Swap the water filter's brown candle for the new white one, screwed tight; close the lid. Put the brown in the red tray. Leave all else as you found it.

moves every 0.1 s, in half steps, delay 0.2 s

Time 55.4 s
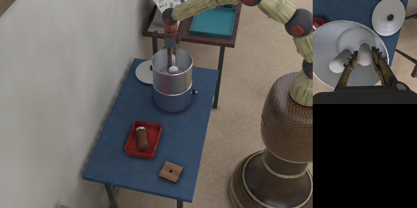C548 R508816608500600500516500599046e590695571

hold
R502498498500492500500
R502498498500462500500
R502500498500426500500
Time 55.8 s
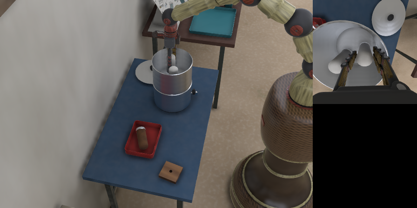C548 R508817608500600500515500599057e590695571

R502500498500402500500
R504500498500392500500
R502498498500388500500
R502500498500386500500
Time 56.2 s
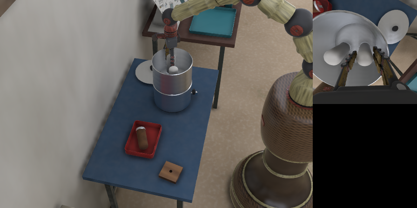C548 R508817608500600500463500593057e590695571

R502500500500388500500
R502500500500388500500
R502500500500388500500
R502500498500388500500
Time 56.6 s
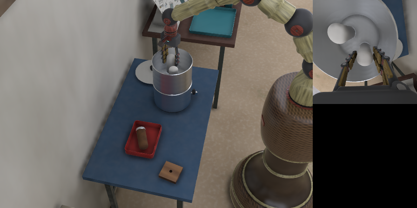C548 R508816608500600500405500530057e590695571

R502500498500388500500
R502500498500388500500
R502500498500388500500
R502500498500388500500
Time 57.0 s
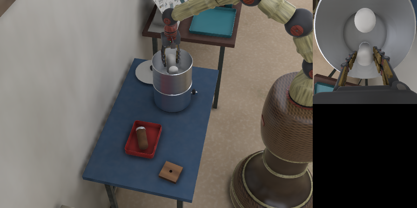C548 R508816608500600500407500462057e590695571

R502500500500386500500
R504500500500386500500
R504500500500388500500
R502500498500388500500
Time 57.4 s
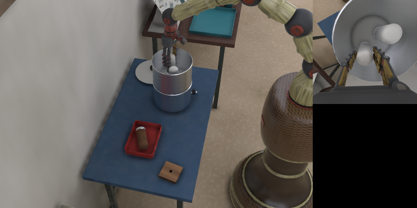C548 R508816608500600500463500407057e590695571

R502500498500388500500
R502500498500388500500
R502500498500388502500
R502500498500390502500
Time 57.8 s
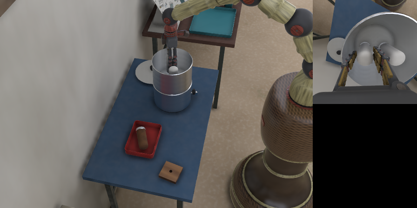C548 R508816608500600500539500408057e590695571

R502500498502398500500
R502500500502412500477
R502500498500446500500
hold
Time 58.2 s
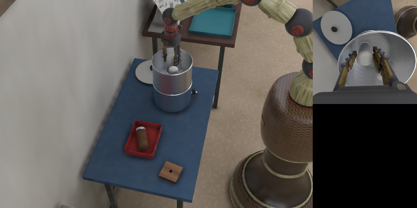C548 R508816608500600500591500459057e590695571

R502500498
hold
hold
hold
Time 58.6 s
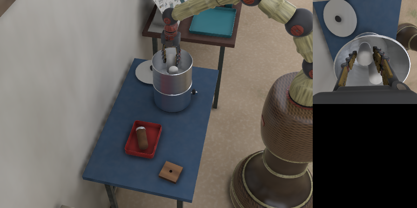C548 R508816608500600500597500474051e590695571

hold
hold
hold
R502500498500506500500
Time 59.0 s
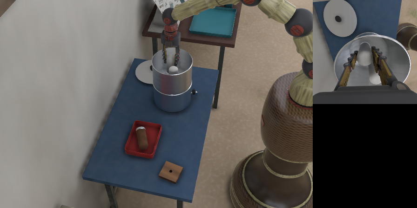C548 R508816608500600500597500474046e590695571

R502502498500538500500
R502502498500574500500
R502504498500600500500
R502504498500610500500
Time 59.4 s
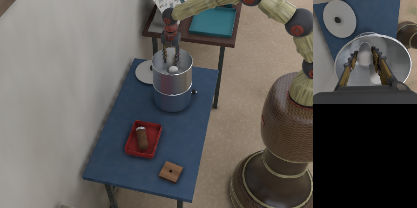C548 R508816608500600500591500458046e590695571

R502504498500612500500
R502504498500612500500
R502504498500612500500
R502504498500614500500
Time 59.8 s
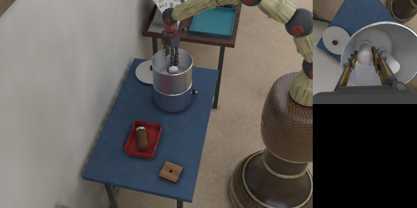C548 R508816608500600500537500407046e590695571

R502504498500614500500
R502504498500614500500
R502504498500614500500
R502504500500612500500
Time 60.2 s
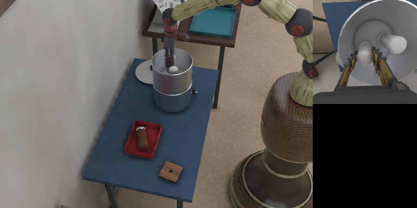C548 R508816608500600500459500409046e590695571

R502504500500612500500
R502504500500614500500
R502504500500614500500
R502504500500614500500
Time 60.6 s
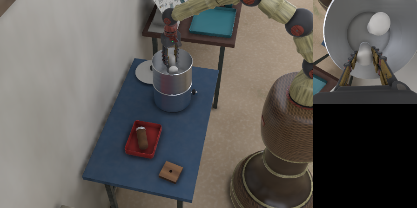C548 R508816608500600500406500465046e590695571

R502504500500612500500
R502504500500612500500
R502504500500614500500
R502504500500614500500
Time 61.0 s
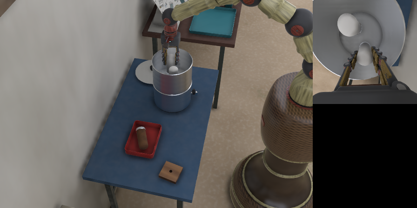C548 R508816608500600500410500543046e590695571

R502504500500614500500
R502504500500610500500
R502504500500598500500
R502504500500580500500
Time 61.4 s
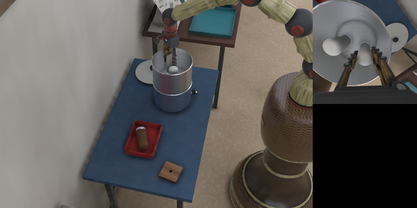C548 R508816608500600500477500597046e590695571

R502504500500548500500
R502504500500520500500
Re496494504
hold
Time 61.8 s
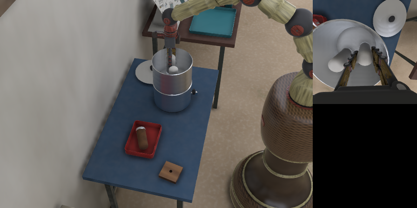C548 R508817608500600500515500599046e590695571

hold
R502504500500500500511
hold
hold
hold
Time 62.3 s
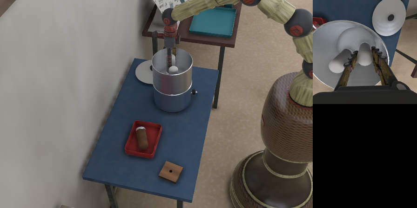C548 R508816608500600500515500599046e589695571

hold
R504498498500498502500
R504498498500492502500
R502498498500462500500
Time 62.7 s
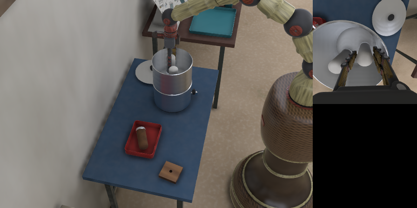C548 R508817608500600500515500599057e590695571

R500500500500426500500
R500500498500402500500
R504500498500392500500
R504500498502388500500
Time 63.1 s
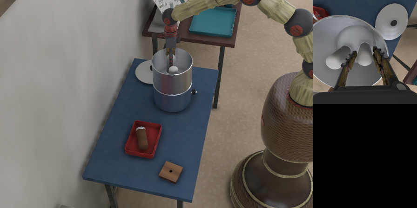C548 R508817608500600500472500596057e590695571

R502500500500388500500
R502500498500388500500
R502500500500388500500
R502500498500388502500
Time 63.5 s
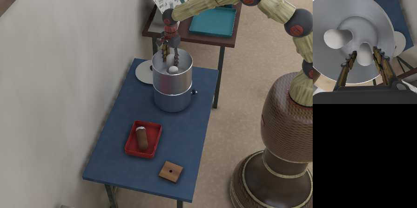C548 R508817608501600500417500556057e590695571

R502498498500388502500
R502500498500388500500
R502500500500388500500
R502500500500388500500
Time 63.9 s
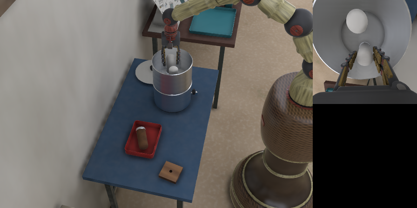C548 R508817608500600500404500471057e590694571

R502498500502388500500
R502500498502388500500
R502500498500388500500
R502500498500388500500
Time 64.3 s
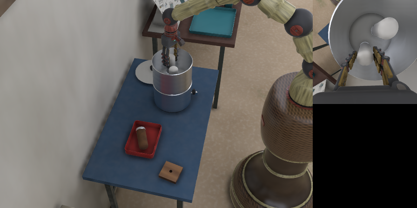C548 R508817608500600500445500417057e590695571

R502500498500388500500
R502500498500388500500
R502500500500388500500
R502500500500388502500
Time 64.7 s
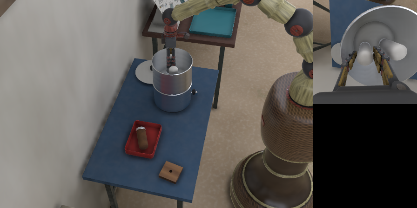C548 R508817608500600500520500402057e590695571

R502500498500388502500
R502500498500398500500
R502500498502414500477
R502500498502448500500
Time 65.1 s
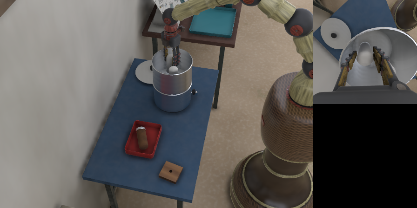C548 R508817608500600500584500445057e590695571

R502500498500478500500
hold
hold
hold
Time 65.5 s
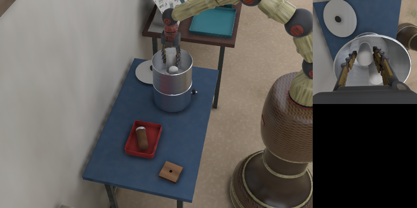C548 R508817608500600500597500474050e590695571

hold
hold
hold
hold
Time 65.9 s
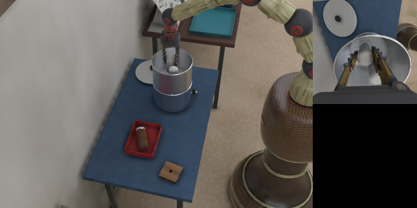C548 R508817608500600500597500474046e590695571

R502500498500508500500
R502500498500540500500
R502502498500574500500
R502502498500598500500
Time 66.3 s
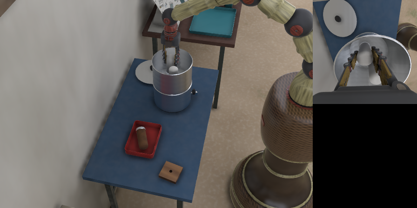C548 R508817608500600500595500470046e590695571

R502502498500608500500
R502502498500614500500
R502502498500614500500
R502502498500614500500
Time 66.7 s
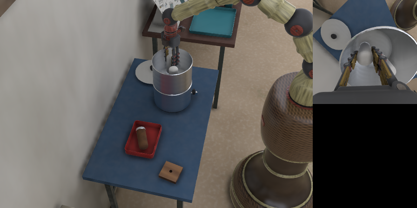C548 R508817608500600500554500416046e590695571

R502502498500612500500
R502502498500612500500
R502502498500614500500
R502502498500614500500
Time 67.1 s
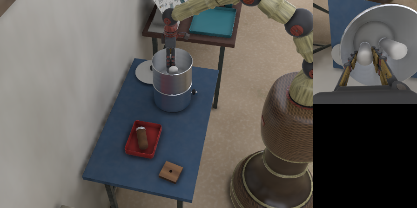C548 R508817608500600500478500402046e590695571

R502502498500614500500
R502502498500612500500
R502502500500612500500
R502502500500614500500
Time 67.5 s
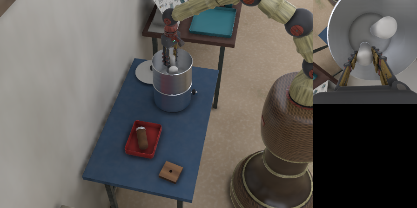C548 R508817608500600500415500448046e590695571

R502502500500614500500
R502502500500614500500
R502502498500612500500
R502502500500612500500
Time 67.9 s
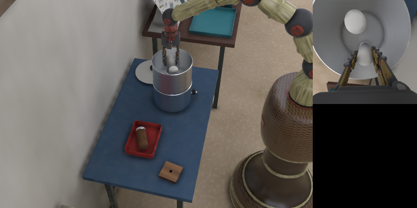C548 R508817608500600500406500534046e590695571

R502502500500614500500
R502502500500614500500
R502502500500610500500
R502502500500598500500
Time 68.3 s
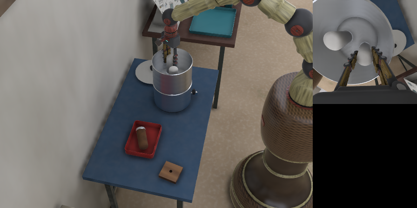C548 R508817608500600500450500587046e590695571

R502502500500582500500
R502502500500548500500
R502502500500518502500
hold
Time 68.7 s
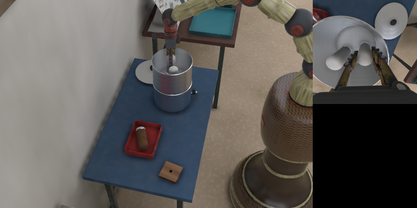C548 R508817608500600500512500599046e590695571

hold
R502502500500500500511
hold
hold
hold
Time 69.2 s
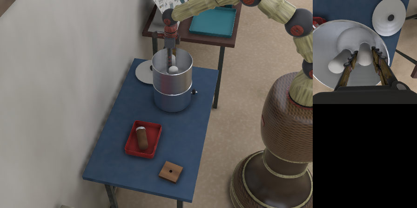C548 R508817608500600500515500599046e590695571

hold
hold
R502500498500494500500
R502500498500462500500
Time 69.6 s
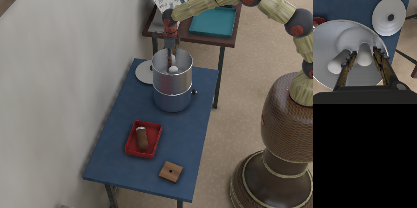C548 R508817608500600500515500599057e590695571

R502500498500426500500
R502500498500402500500
R502500498500392500500
R502500498500388500500
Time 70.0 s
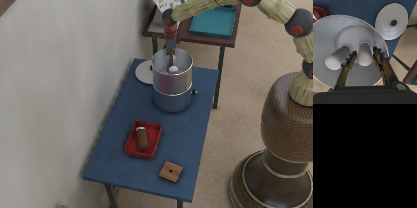C548 R508817608500600500481500598057e590695571

R502500498500388502500
R502500500500388500500
R504500500500388500500
R502500498500388500500
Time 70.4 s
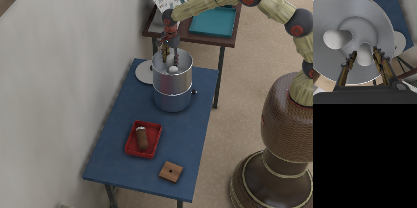C548 R508817608500600500417500556057e590695571

R502500498500388500500
R502498498500388500500
R502500500500388500500
R502500500500388500500
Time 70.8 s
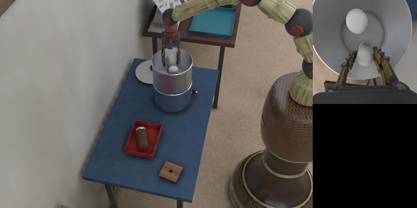C548 R508817608500600500402500481057e590695571

R502500498500388500500
R502500498500388500500
R502500498500388502500
R502500500500388502500
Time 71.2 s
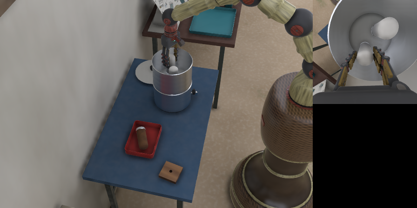C548 R508817608500600500445500417057e590695571

R502500500502388500500
R502500498502388500500
R502500498500388500500
R502500498500388500500
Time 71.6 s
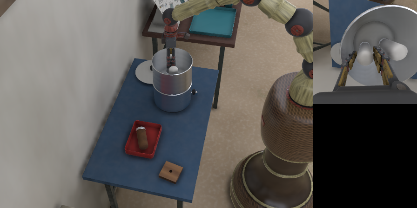C548 R508817608500600500520500402057e590695571

R502500500500390500500
R502500498500398500500
R502500498500414502477
R502500498500446502500
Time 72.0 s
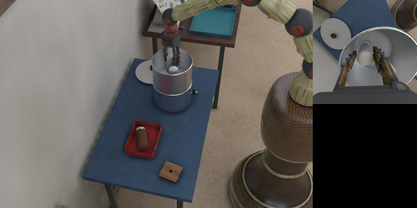C548 R508817608500600500583499444057e590695571

hold
hold
hold
hold
